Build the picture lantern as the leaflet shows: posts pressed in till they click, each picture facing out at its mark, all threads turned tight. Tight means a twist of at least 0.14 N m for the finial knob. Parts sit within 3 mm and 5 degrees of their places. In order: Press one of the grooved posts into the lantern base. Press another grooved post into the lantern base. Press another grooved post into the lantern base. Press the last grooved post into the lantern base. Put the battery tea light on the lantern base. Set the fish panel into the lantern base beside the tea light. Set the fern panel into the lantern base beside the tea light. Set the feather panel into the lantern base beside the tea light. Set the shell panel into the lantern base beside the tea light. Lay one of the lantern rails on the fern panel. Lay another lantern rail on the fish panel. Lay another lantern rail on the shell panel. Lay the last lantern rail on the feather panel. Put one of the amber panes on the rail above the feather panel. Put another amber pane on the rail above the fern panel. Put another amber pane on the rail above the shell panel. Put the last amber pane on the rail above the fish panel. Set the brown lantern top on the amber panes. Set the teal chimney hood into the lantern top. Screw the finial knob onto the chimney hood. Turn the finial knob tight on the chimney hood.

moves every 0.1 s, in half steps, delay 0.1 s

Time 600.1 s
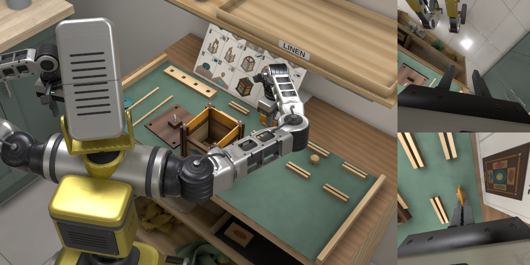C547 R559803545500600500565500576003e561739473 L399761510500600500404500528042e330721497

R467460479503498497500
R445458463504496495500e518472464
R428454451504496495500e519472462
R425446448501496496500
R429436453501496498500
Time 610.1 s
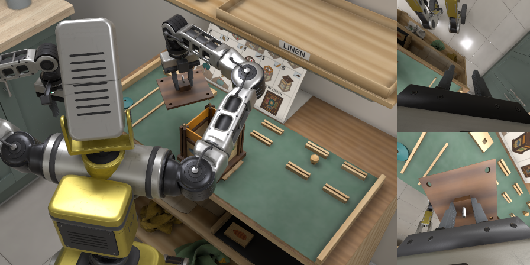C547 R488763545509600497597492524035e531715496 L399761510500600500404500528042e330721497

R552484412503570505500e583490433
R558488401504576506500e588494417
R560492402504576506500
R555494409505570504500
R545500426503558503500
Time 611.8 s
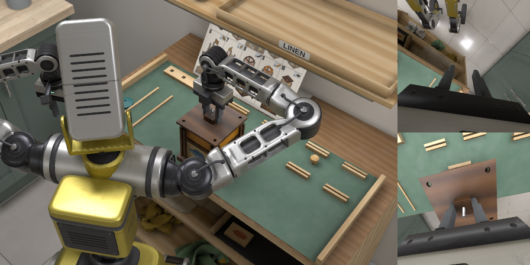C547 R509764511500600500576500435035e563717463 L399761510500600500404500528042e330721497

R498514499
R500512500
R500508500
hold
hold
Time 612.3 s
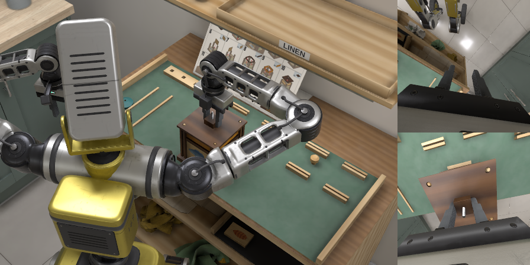C547 R509768511500600500576500435035e563718463 L399761509500600500404500528042e330721497

R500502500500500500516
hold
hold
hold
R500488500
R500466500
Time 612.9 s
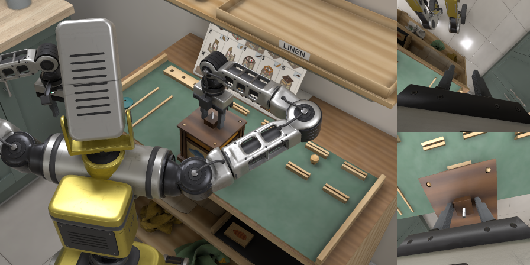C547 R509768511500600500576500435051e563718463 L399761509500600500404500528042e330721497

R500448500
R500442500e492472497
R492450504498504499525
R480462510496510501500
R462476519495516503500
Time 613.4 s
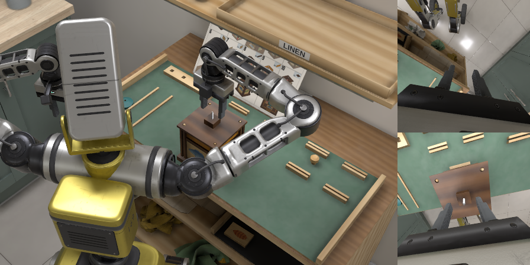C547 R509756511500600500575500434071e561713463 L399761509500600500404500528042e330721497

R446486529492524504500
R434504541491530508500
R427528554491536510500
R422546563492540512500
R419558568493542515500
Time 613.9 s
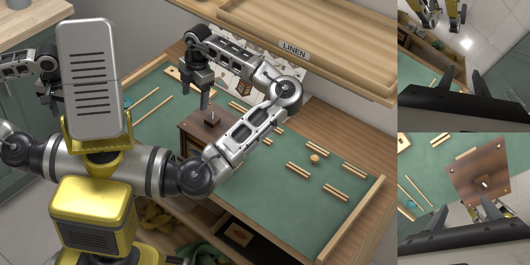C547 R494755520494600493557498418076e551709477 L399761509500600500404500528042e330721497

R418564570495544515500e447520558
R419568572497546516500
R419568572499544516500
R421570573501544517500
R421570575501544515500
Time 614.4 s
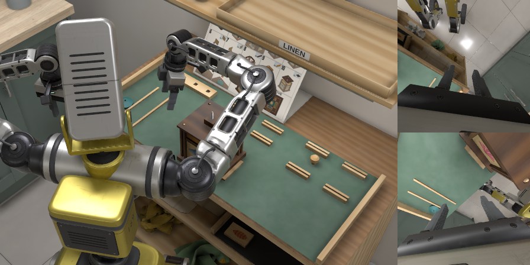C547 R471772539478597493520498402076e536716493 L399761509500600500404500528042e330721497

R420568577503544516500
R420568577503546516500
R422568576505546516500
R430562572506542515500
R440554562506536513500
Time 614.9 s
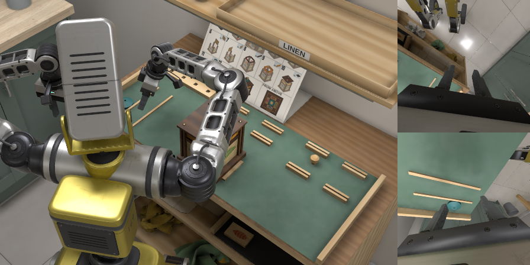C547 R450790559464593507479499402076e519728504 L399761510500600500404500528042e330721497

R452542550507528511500
R467530536506520508500
R482518522503512503500
R495506509502504501500
hold
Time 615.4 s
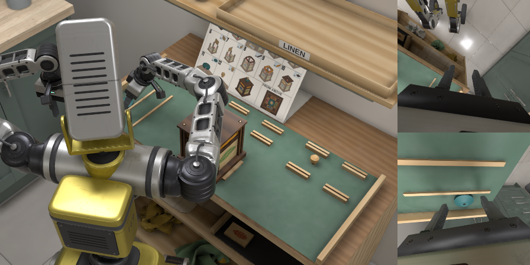C547 R438800571459589519457499410076e507736507 L399761510500600500404500528042e330721497

hold
R500500500
hold
hold
R490500505
R480502510
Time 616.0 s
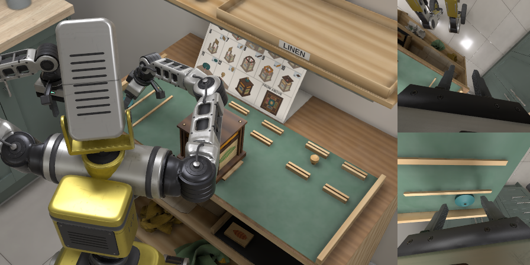C547 R438800571459589520457500410076e507736507 L399761509500600500404500528042e330721497

R477514511
R480528508
R485532508
R487528506500500500488
R492514504
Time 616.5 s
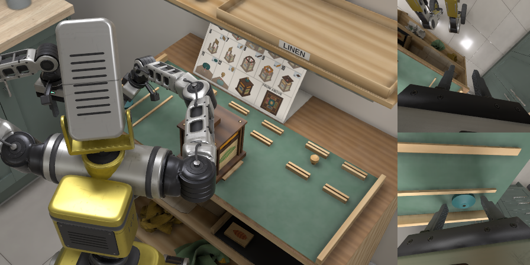C547 R433806574459589519457500410076e499740508 L399761510500600500404500528042e330721497

hold
hold
R502500501502500501460
R502500501502500501460
R502500501500500500490
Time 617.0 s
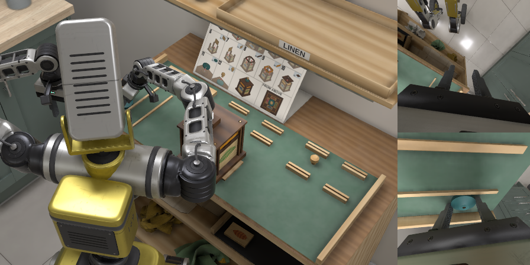C547 R432807574459589520457500410053e498742508 L399761509500600500404500528042e330721497

R500502500500500500490
R500498500500500500490
R501484498
R506466494
R526454477500494500500
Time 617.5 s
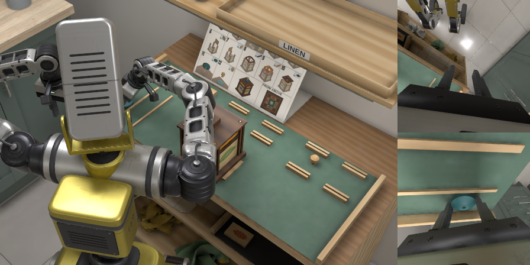C547 R432805574459589520457500410053e499741508 L399761510500600500404500528042e330721497

R549446461500490500500
R568440447498486499500
R579436433498484499500
R583436428500482500500
R584436429500482500500
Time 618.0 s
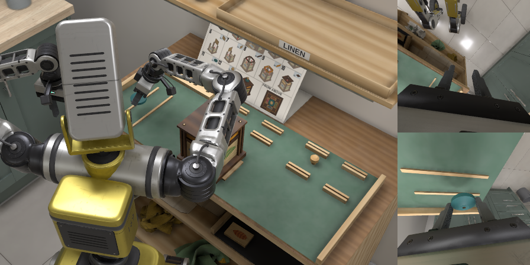C547 R448789561457589516467501406053e520729504 L399761510500600500404500528042e330721497

R584436429498482499500
R585438427498482499500
R585438427497482501500
R584436429497482501500
R584436429498482499500
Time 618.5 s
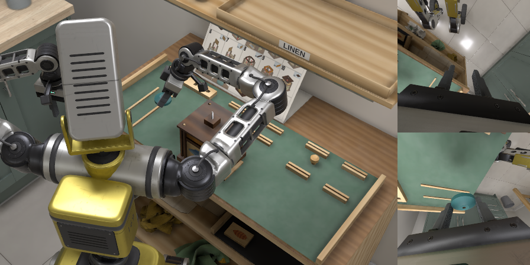C547 R471772541455589509482500402053e545721488 L399761509500600500404500528042e330721497

R584438429498482499500
R584438429500480500500
R584438429500482500500
R584444429498482499500e540498423
R581452434498484499500e532500428
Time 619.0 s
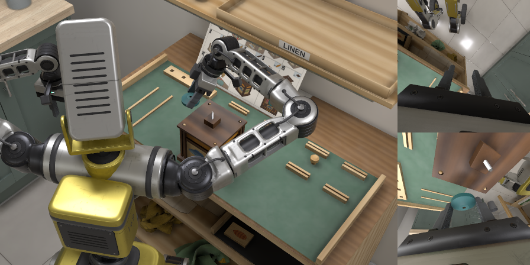C547 R494756522455589502498501400053e562719467 L399761510500600500404500528042e330721497

R567470444498486499500
R552488458498490499500
R532506475498494499500
R514514488500496500500
R506512496
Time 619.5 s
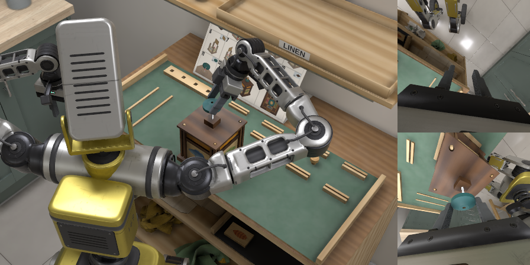C547 R508751511455589497507500400053e568721453 L399761509500600500404500528042e330721497

hold
hold
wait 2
R500508500
R498518499
R500520500
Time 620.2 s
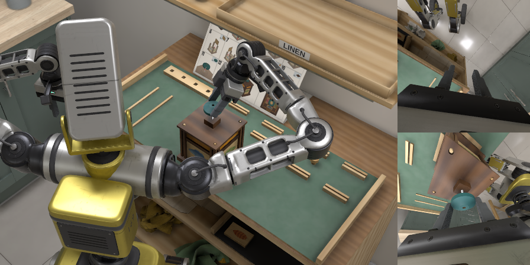C547 R508754510455589496508500400053e568722452 L399761510500600500404500528042e330721497

R500514500
R500512500
R500512500
hold
R500502500
